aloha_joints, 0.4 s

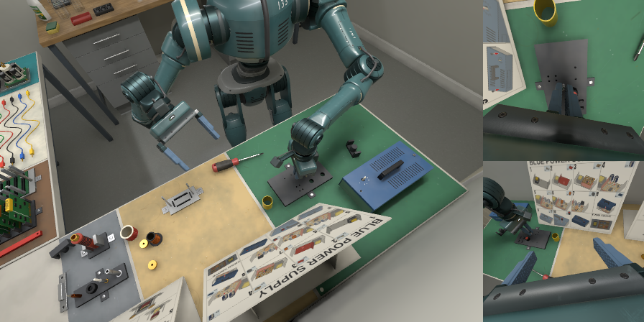R joints 16 45 19 129 -106 93 -5, 432 -295 257, 63 43 -64, 57 -82 1, 110. L joints 72 4 -77 71 -112 94 -34, 501 -27 71, 1 -1 -100, -99 12 -1, 8. Torso joints 442. Base. Camera 800 -251 747, -52 8 -85, 31 95 -9
[1.251, 0.077, -1.337, 1.232, -1.949, 1.638, -0.586, 0.07, 0.282, 0.789, 0.325, 2.259, -1.851, 1.632, -0.085, 1.00, 0.442, 0.000, 0.000, 0.000]

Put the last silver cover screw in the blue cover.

[1.223, 0.111, -1.233, 1.196, -2.011, 1.694, 0.068, 0.00, 0.283, 0.789, 0.326, 2.258, -1.850, 1.632, -0.085, 1.00, 0.442, 0.000, 0.000, 0.000]
